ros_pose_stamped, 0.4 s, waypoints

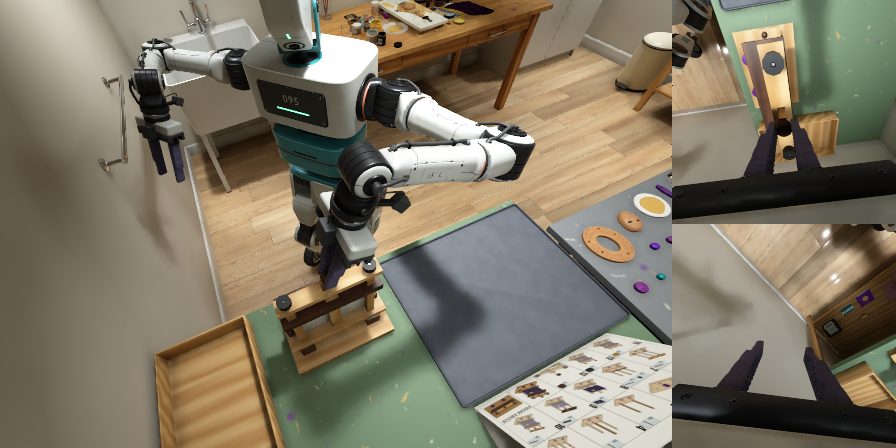R 374 -331 266, 35 0 -94, 0 100 0, 66. L 497 289 350, 26 -19 -95, 62 79 1, 23. Base. Camera 715 474 906, -49 -33 -81, -47 88 -8
right_pose: {position: {x: 0.3735, y: -0.3306, z: 0.2657}, orientation: {x: 0.000, y: 0.984, z: 0.000, w: 0.176}}
right_gripper: {position: 0.0665}
left_pose: {position: {x: 0.4966, y: 0.2887, z: 0.3498}, orientation: {x: 0.324, y: 0.932, z: -0.049, w: 0.156}}
left_gripper: {position: 0.0233}
base: {forward: 0.0000, left: 0.0000, turn_left: 0.000}

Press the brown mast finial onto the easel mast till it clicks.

right_pose: {position: {x: 0.3747, y: -0.3301, z: 0.2654}, orientation: {x: 0.000, y: 0.984, z: -0.001, w: 0.176}}
left_pose: {position: {x: 0.4963, y: 0.2898, z: 0.3425}, orientation: {x: 0.324, y: 0.933, z: -0.048, w: 0.147}}
left_gripper: {position: 0.0148}
